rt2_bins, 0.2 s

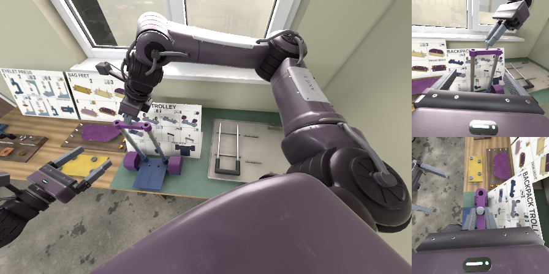R 535 27 366, 31 48 -82, 84 -54 0, 20. L 465 169 327, 58 -78 -22, -80 -60 0, 110. Base. Head -30 54. Camera 118 -35 710, 50 -30 -81, -50 -87 0

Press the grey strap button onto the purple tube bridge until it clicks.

0 128 128 125 128 128 128 254 128 128 128 128 128 128 0 128 128 128 128 128
